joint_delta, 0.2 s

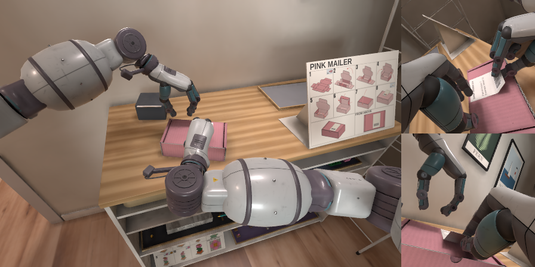R joints 92 26 -91 122 -25 -106 99, 706 39 92, 76 -3 -64, 62 -26 74, 0, tips 22 48 152, 25 64 155, 9 55 79. L joints 102 43 -66 88 104 -69 -42, 787 113 124, 2 -8 -100, -16 98 -9, 35, tips 21 -30 153, 30 -86 154, 6 -86 154. Torso joints 411. Base. Head 4 41. Camera 229 6 511, 75 5 -66, 7 -100 0

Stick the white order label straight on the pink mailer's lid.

R500499500500500499499500t502509497i501491497m500499500 L499488502492507490479501t500500500i500500500m500500500 B500500500 E500500
